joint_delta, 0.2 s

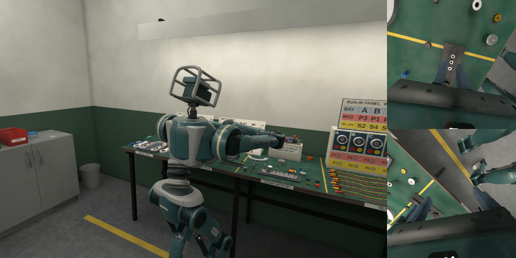R joints 86 24 -81 123 -90 99 -157, 319 -41 127, 2 0 -100, -97 26 -2, 100. L joints 87 7 -93 74 -93 85 -8, 500 -19 61, 2 0 -100, -96 -26 -2, 23. Torso joints 335. Base. Camera -785 -731 611, 72 65 -23, 67 -74 2

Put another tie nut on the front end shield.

L480508490506485475500500
